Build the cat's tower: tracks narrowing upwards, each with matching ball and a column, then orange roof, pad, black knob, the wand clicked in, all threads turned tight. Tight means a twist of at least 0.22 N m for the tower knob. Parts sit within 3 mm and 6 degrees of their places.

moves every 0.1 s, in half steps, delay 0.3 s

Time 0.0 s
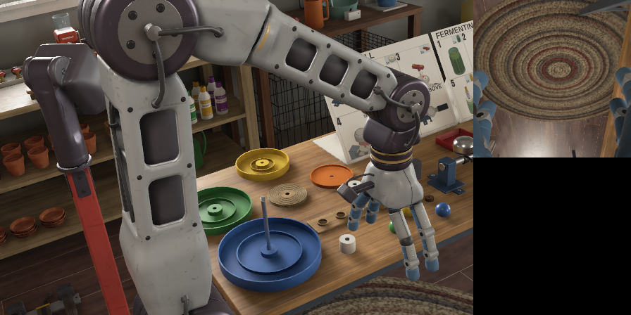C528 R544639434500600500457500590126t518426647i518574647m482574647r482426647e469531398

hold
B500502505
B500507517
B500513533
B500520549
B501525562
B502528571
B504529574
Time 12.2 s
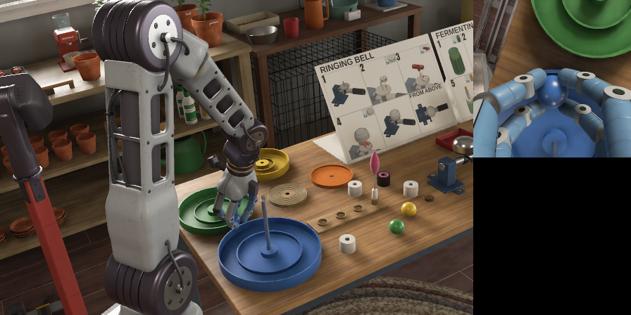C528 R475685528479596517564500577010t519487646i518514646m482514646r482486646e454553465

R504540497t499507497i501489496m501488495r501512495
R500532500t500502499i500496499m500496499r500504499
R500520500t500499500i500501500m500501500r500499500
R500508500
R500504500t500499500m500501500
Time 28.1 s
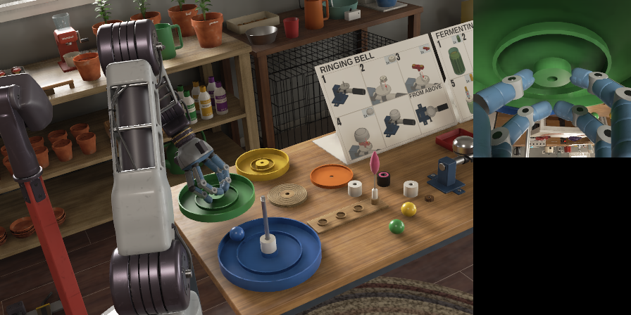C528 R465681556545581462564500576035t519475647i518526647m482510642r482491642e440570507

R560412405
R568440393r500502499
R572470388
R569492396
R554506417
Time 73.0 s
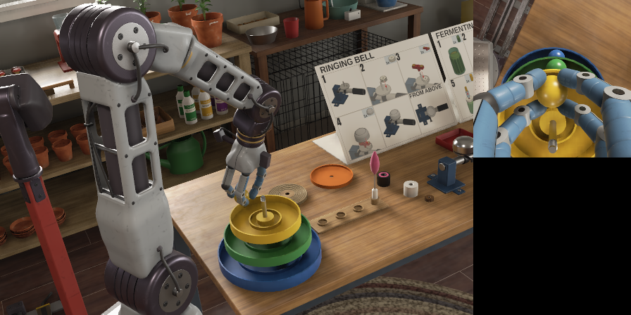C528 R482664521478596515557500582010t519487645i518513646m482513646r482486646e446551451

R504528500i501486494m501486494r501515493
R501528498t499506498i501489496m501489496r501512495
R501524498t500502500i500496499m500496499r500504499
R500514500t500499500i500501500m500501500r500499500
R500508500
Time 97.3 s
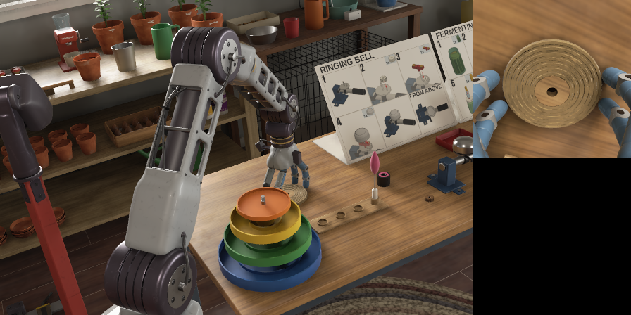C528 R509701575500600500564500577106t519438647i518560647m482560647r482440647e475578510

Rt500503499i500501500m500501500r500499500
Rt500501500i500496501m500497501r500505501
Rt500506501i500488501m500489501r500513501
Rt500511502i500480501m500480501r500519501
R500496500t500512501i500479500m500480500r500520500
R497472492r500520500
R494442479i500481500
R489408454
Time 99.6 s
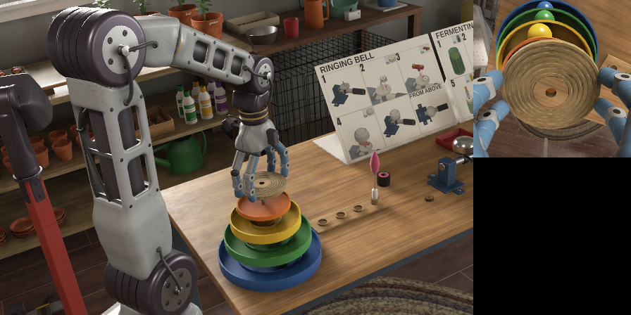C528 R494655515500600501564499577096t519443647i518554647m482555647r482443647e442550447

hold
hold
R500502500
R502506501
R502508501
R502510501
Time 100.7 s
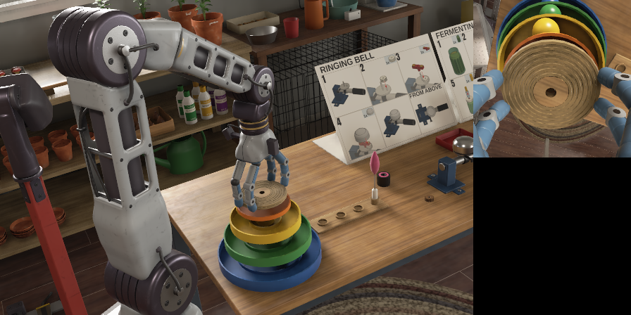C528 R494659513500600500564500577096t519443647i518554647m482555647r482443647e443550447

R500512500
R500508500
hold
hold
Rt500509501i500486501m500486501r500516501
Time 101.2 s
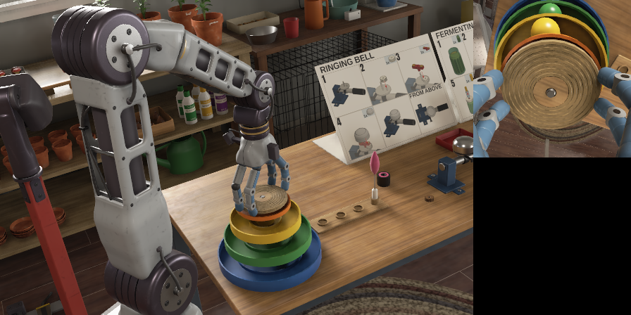C528 R494662513500600500564500577096t519443647i518554647m482555647r482443646e444550449

R500498500t500503500i500495500m500495500r500505500
Rt500499500i500501500m500501500r500499500
hold
Rt500499500i500501500m500501500r500499500
Rt500499500
Rt500497500i500503500m500503500r500497500
Rt500497500i500504500m500503500r500496500
Rt500498500m500503500r500497500
Rm500502500r500499500
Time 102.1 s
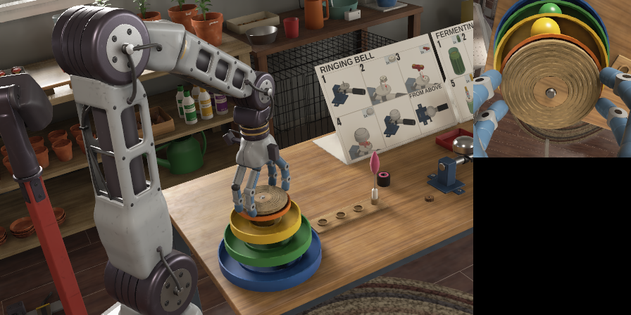C528 R494662513500600500564500577100t519441647i518557647m482557647r482441646e444550449

R502498501t500501500r500501500
R510478507500496500500m500501500
R523460518500490500500t500504500i500499500m500499500r500502500
R550458538500480500500t500506500i500495500m500495500r500505500
R577470560499470502500t500509500i500492500m500492500r500509501
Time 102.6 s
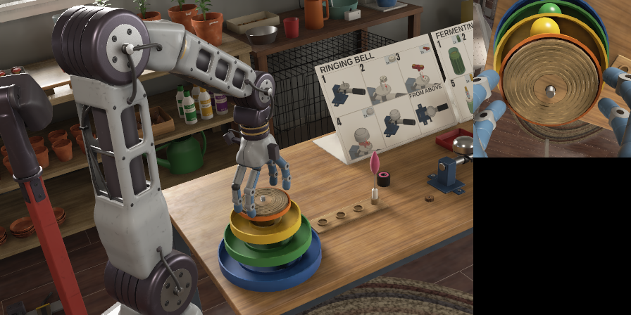C528 R494661513500600500564500577106t519438647i518560647m482560647r482438646e444550449

R598486577499462502500t500510500i500490500m500489500r500511501
R604496584500458500500t500508500i500489500m500489500r500512500
R607504586501458498500t500505500i500488500m500488500r500511500
R607506586501458498500t500504500i500488500m500489500r500511500
R608508584501458498500t500505500i500488500m500488500r500511500
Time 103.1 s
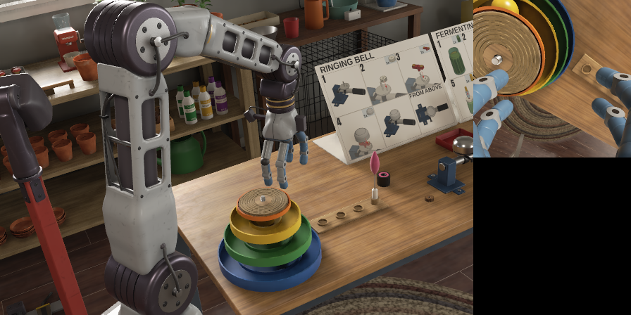C528 R508654525499600500548501588090t519448647i518553647m482553647r482446647e453552459

R608508584500458500500t500507500i500489500m500488500r500511500
R605506585501458498500t500508500i500488500m500488500r500511500
R607506586501458498500t500509500i500489500m500489500r500512500
R608506584501458498500t500509500i500495500m500495500r500505500
R608510584500458500500t500510500i500495500m500496500r500506500
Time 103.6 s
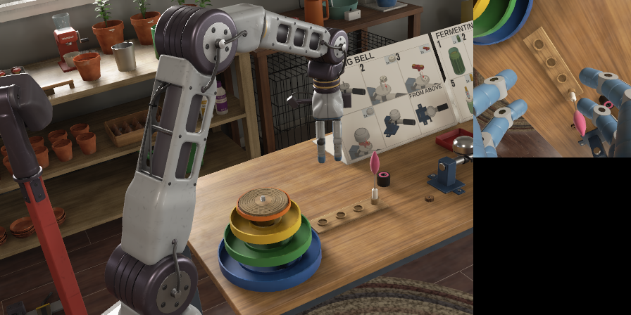C528 R538655549499600499508501600061t519458647i518534647m482534647r482465647e475562481

R601518581503460499500t500511500
R593534574503464499500t500503499i500493499m500493499r500507499
R572568558501472498500t500501500i500499500m500499500r500502500
R550600540501480498500t500502500
R531614524501488498500
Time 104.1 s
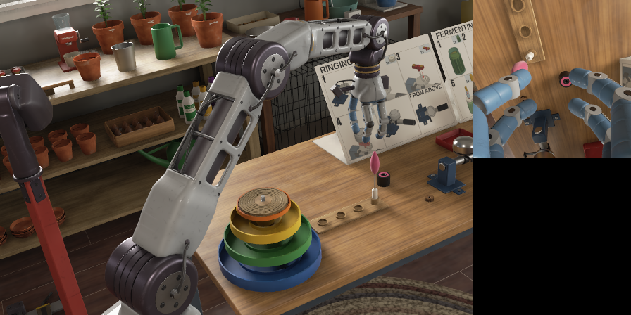C528 R564658570499600500472500596036t519473647i518525647m482525647r482475647e496584501

R521610517501492498500m500501500r500499500
R513588511
R508558506500496500500
R504528502
hold
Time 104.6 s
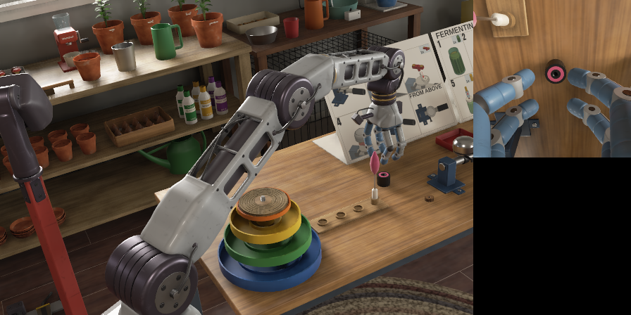C528 R574683578500600499459501591033t519475647i518524647m482524647r482476647e508606512

R500500500
hold
hold
R496514503
R495530506
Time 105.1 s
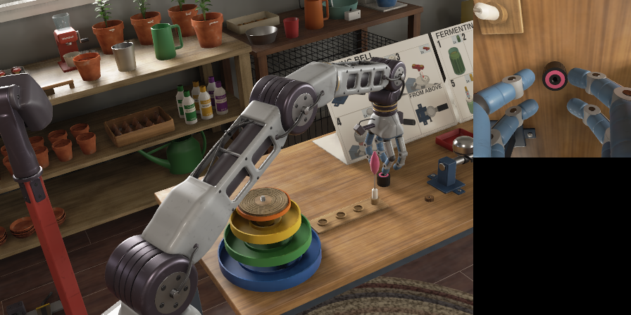C528 R575688579500600499457500591033t519475647i518524647m482524647r482476647e510610513

R495542506
R498542504t500502500i500498500m500498500r500502500
R500532500t500505500i500495500m500495500r500505500
R500520500t500505500i500495500r500505500
R500508500t500505500i500495500m500495500r500505500
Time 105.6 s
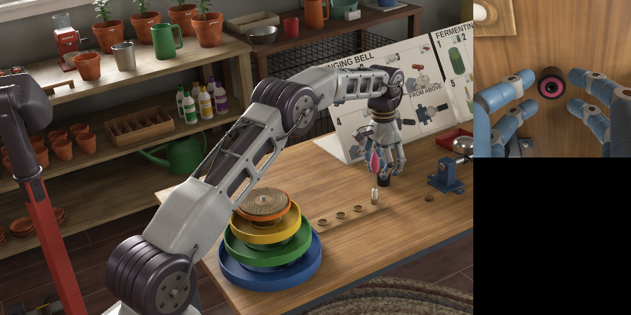C528 R574694580500600499458501591033t519475647i518524647m482524647r482476647e510611514

Rt500505500i500495500m500495500r500505500
Rt500505500i500495500m500495500r500505500
Rt500505500i500495500m500495500r500505500
R500500500t500505500i500495500m500495500r500506500
Rt500501500i500499500m500495500r500501500
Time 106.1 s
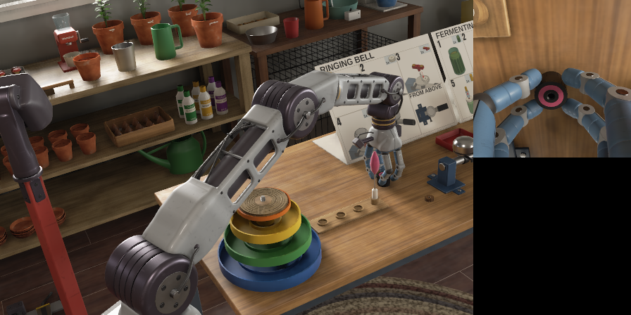C528 R574698580500600499458501591020t519482647i518518647m482518647r482482647e510613514

R500502500t500503498i500495498m500496498r500505498
Rt500507496i500489495m500490495r500511495
Rt500512495i500483493m500485493r500517493
Rt499508497i500488495m500490496r500512495
R500494500i500490496r500510496
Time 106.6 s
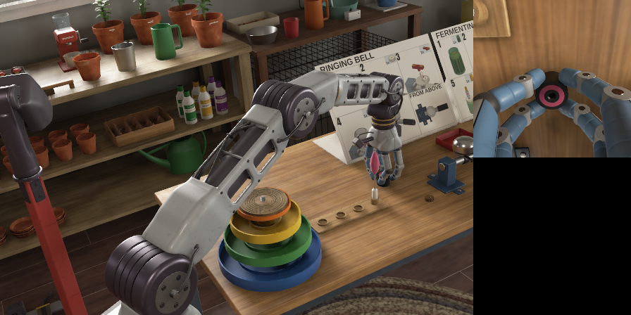C528 R574698580500600499458500591013t519486647i518515647m482514647r482485647e510613514

R497470496500498500500
R492438494501494498500m500490496
R481400484501488498500
R469376476500482500500
R459362466499474502500
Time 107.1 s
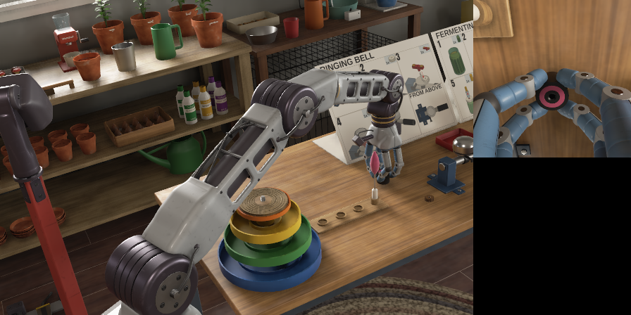C528 R574697580500600499457501590009t519488646i518513646m482512646r482488646e510612514

R447370458499468502500t500508497i500488495m500489495r500511495
R428392442499456502500t500509497i500486495m500487495r500513495
R410418429499444502500t499510496i500485494m500486494r500515494
R395450415499434502500
R387472409499428502500
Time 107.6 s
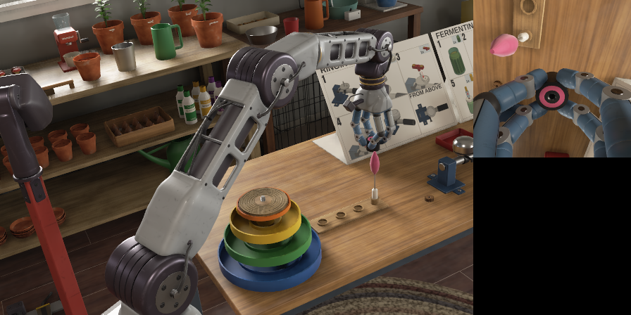C528 R564664571500600500439500579008t519488646i518512646m482512646r482488646e500591505

R383486407499426502500
R385488408499426502500
R386490406497428501500
R384490405497428501500
R383488407499426502500
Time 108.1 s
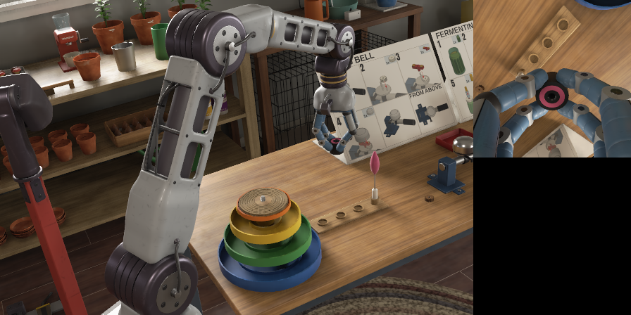C528 R540654552500600500407500536008t519489646i518512646m482512645r482488646e478565485

R385488408499426502500
R389492412499430502500
R399496419497436501500
R423504438499450502500
R449510459499466502500
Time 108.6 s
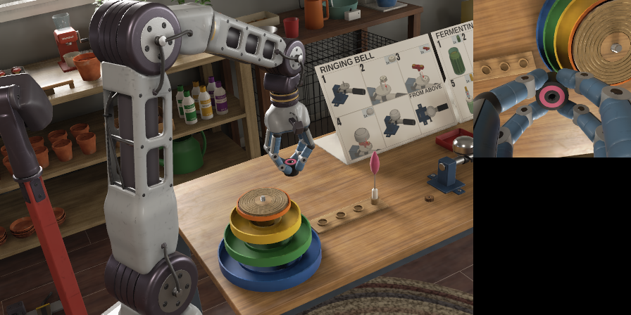C528 R508651525501600500406501467008t519489646i518512646m482512645r482488646e454552460

R475514479499484502500
R490510493
R500508500
hold
hold
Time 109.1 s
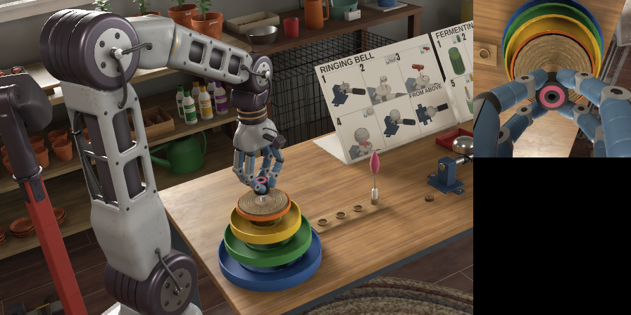C528 R493653513500600500421500438008t519489646i518512646m482512645r482488646e441550445

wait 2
R500502500
R501508498
R501510498
R501512498
R500510500
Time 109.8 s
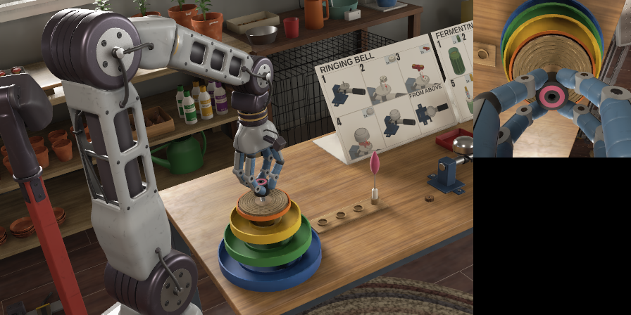C528 R493654513500600500421500439008t519489646i518512646m482512645r482488646e441550445

R500510500
R500506500
hold
hold
R500500500500548500500
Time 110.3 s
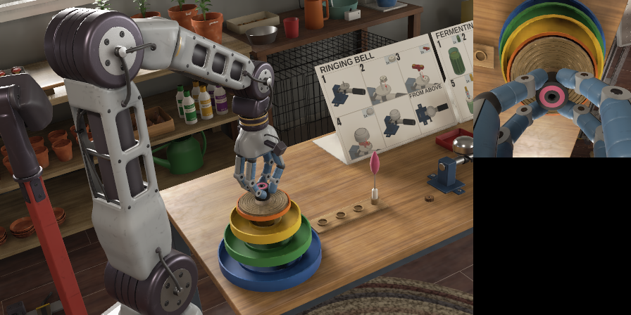C528 R493657513500600500421500439008t519489646i518512646m482512645r482488646e442550446

R500500500500598500500
R498500499500626500500
R498502499500628500500
R498502499500628500500
R498500499500628500500
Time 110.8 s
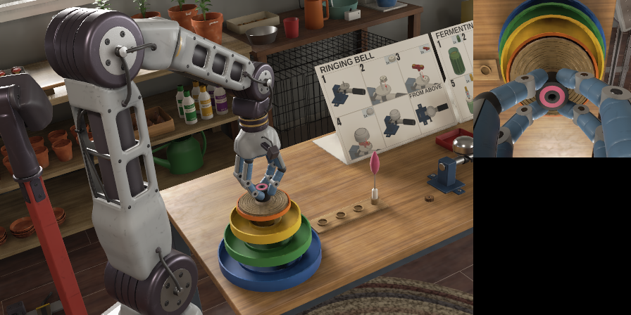C528 R493657513500600500410500456008t519489646i518512646m482512646r482488646e442550446

R498500499500628500500
R497502501500628500500
R497502501500628500500
R497500501500628500500
R497500501500628500500
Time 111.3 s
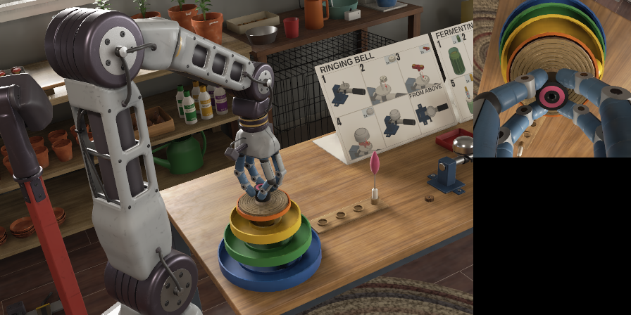C528 R493657513500600500421500562008t519489646i518512646m482512646r482488646e442550446

R497502501501628498500
R497502501501628498500
R497500501500628500500
R497500501502628501500
R496502503501628498500
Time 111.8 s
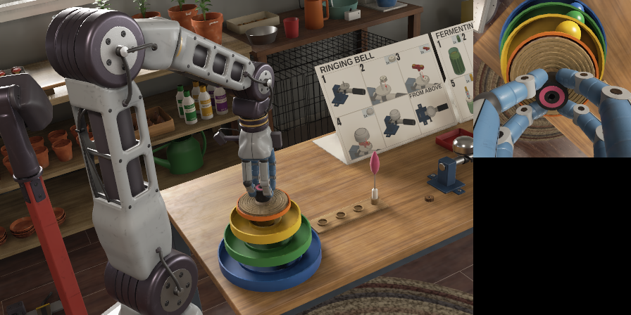C528 R493657513500600500532500595007t519489646i518512646m482512646r482488646e442550447

R498500504501628498500
R499500502500628500500
R499500502500630500500
R499500502500630500500
R499500502501628498500
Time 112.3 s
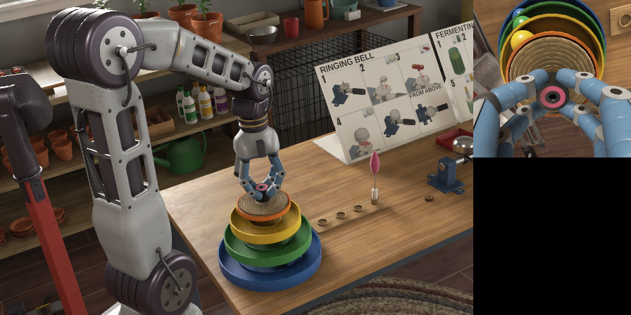C528 R493657513500600500599500512007t519489646i518512646m482513646r482489646e442550446

R499502502501628498500t500507497i500488495m500489496r500510496
R499502502500628500500t500502499i500496499m500496499r500504499
R499500502500628500500t500499500i500501500m500501500r500499500
R500502500500628500500
R500502500500620500500t500499500r500499500
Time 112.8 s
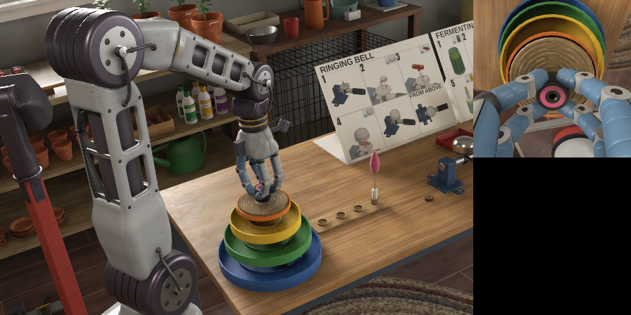C528 R493657513500600500554500416008t519489646i518513646m482513646r482489646e442550446

R500502500500580500500i500501500m500501500r500499500
R497502501500526500500t499497500i500503500m500503500r500497500
R497500501500458500500t499492500i500508500m500508500r500491500
R498500499500404500500t499489500i500510500m500510500r500489500
R500500500500376500500t499490500i500509500m500507500
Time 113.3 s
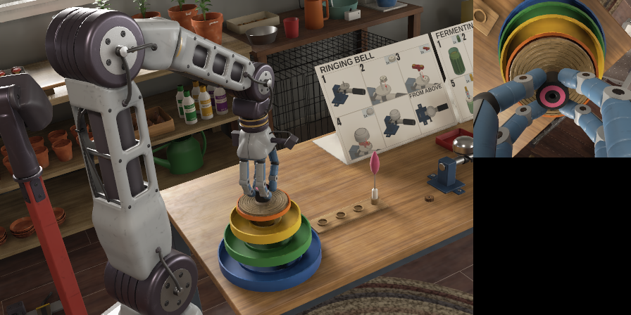C528 R493657513500600500458500409011t519487646i518514646m482514646r482487646e442550447

R500500500500372500500t500497500i500503500m500502500r500497500
R500500500500372500500i500499500
R500500500500372500500t500502500
R500500500500372500500t500502501
R500500500499372502500
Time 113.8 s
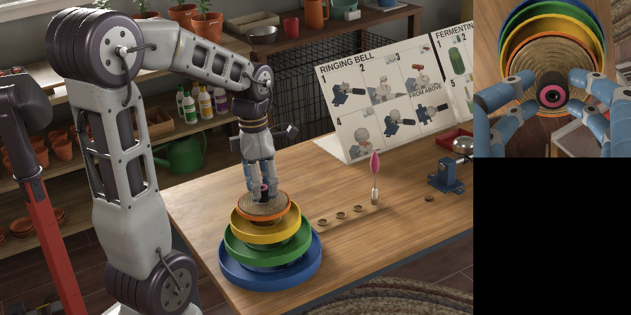C528 R493657513500600500530500405033t518475646i518524646m482523646r482477646e442550447

R500500500499372502500
R502500501500372500500
R500500500500372500500
R500500500500372500500
R500500500499372502500
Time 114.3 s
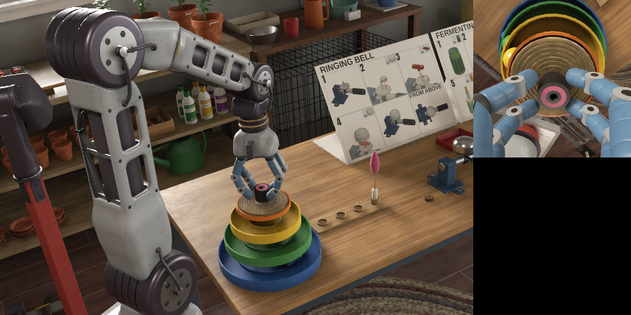C528 R493657513500600500597500475028t518478647i518522646m482522646r482477646e442550447

R500500500500372500500
R500500500500372500500
R500500500500372500500
R500500500499372502500
R500500500499372502500
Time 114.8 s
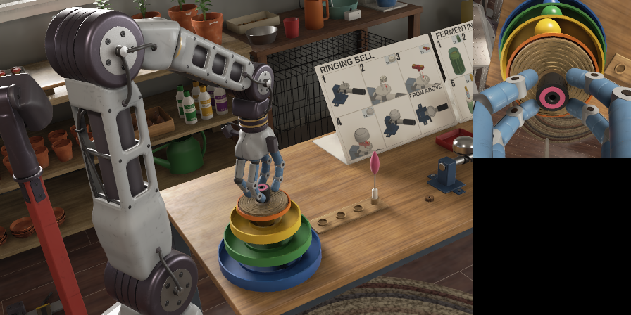C528 R493657513500600500564500577028t518478647i518522646m482522646r482477646e442550446

R500500500500372500500
R500500500500372500500
R500500500500370500500
R500500500500370500500
R500500500500372500500
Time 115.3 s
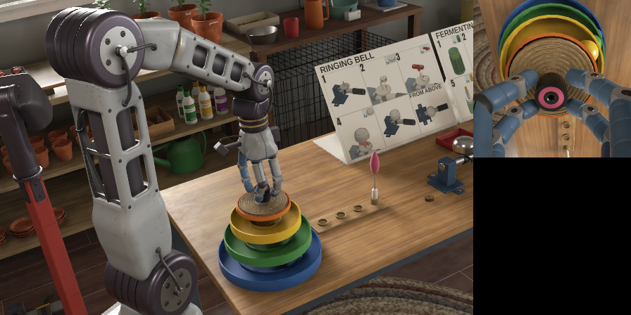C528 R493657513500600500449500586028t518478647i518522646m482522646r482477646e442550447

R500500500500372500500t500502500
R500500500500372500500t500506500i500496501m500496501r500504501
R500500500500380500500
R500500500500422500500t500506499i500496500m500496500r500504500
R500500500500468500500t500501500i500494500m500494500r500506500
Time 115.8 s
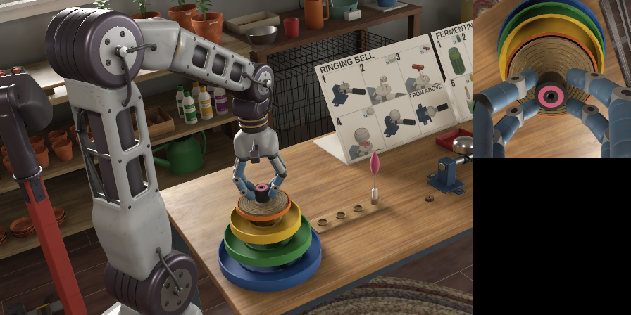C528 R493657513500600500400500490027t518479647i518522646m482522646r482477646e442550446

Ri500494500m500494500r500506500
Rt500499500i500495500m500495500r500505500
R499500502500508500500i500499500m500494500r500506500
R499500502500550500500m500494500r500501500
R500500500500596500500m500497500r500500499
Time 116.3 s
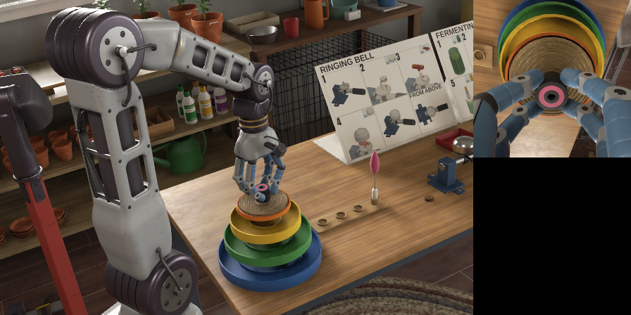C528 R493657513500600500422500438016t519484647i518517647m482517647r482483647e442550446

R500500500500622500500t500505498i500492497m500494497r500506497
R500500500500628500500t500510497i500486495m500490495r500513495
R500500500498628499500t500514495i500482492m500484492r500519492
R500500500498628499500r500517493
R500500500500628500500i500483493
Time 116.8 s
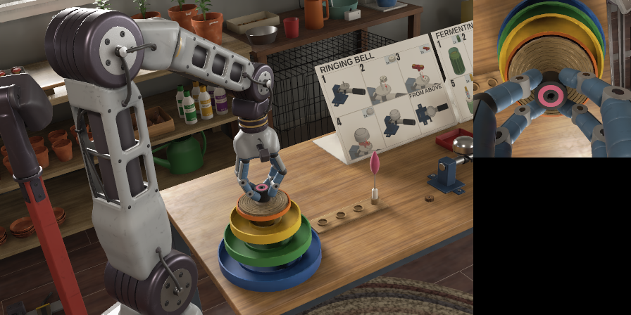C528 R493657513500600500401500488016t519483647i518515647m482512647r482486647e442550446

R499500497501630498500
R499498497501630498500
R498498499500628500500
R496500498500628500500
R496500498500628500500
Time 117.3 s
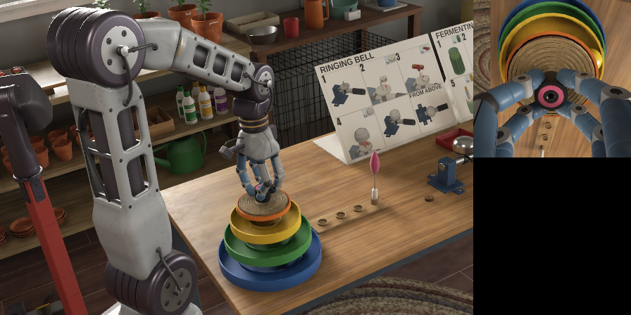C528 R494658513500600500446500584011t519486646i518513646m482510646r482488646e442550447

R496498498500628500500
R496500500500628500500
R496500500501628498500
R497500501501630498500
R496500503501630498500
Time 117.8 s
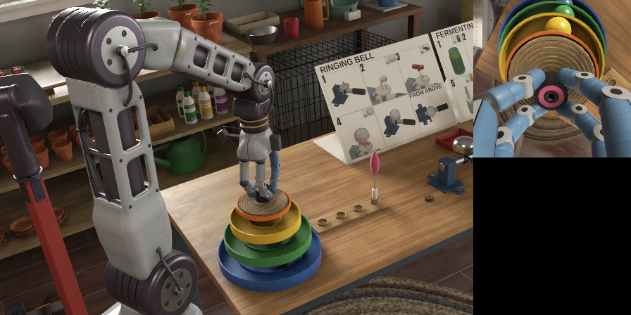C528 R494658513500600500553500585011t519486646i518513647m482510646r482489646e442550447

R498498504500628500500
R498498504500628500500
R498500504500628500500
R498500504501628498500
R500498504501628498500t500508497i500487495m500489495r500511496
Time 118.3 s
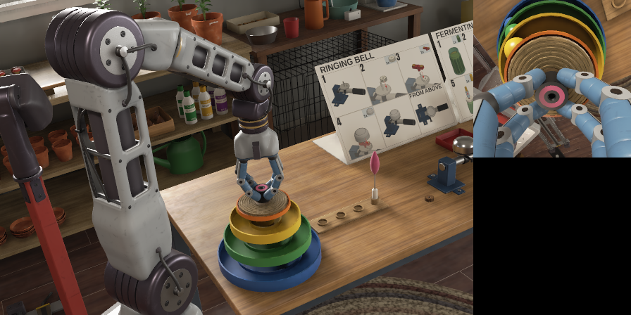C528 R493658512500600500600500500011t519486646i518513647m482510646r482489646e442550447

R500498504501628498500t500503499i500495499m500496499r500504499
R501500503501628498500t500499500i500499500m500501500r500499500
R501500503501628498500i500500499
R501500503500622500500t500499499i500500499r500499499
R501500503502580501500t500499500i500500499m500500499r500499500
